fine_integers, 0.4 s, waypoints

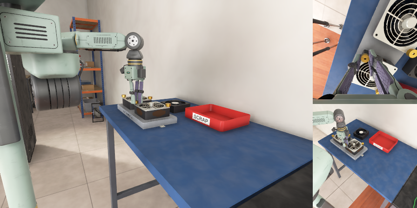R 553 65 90, 0 0 -100, 98 18 0, 20. Base. Camera 95 -542 255, 68 70 -24, 72 -69 1
55327,6502,8994,-20132,-24114,-5,2023,0,0,0

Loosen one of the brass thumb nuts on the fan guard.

55329,6492,8934,-22539,-21879,2,3540,18,-26,2
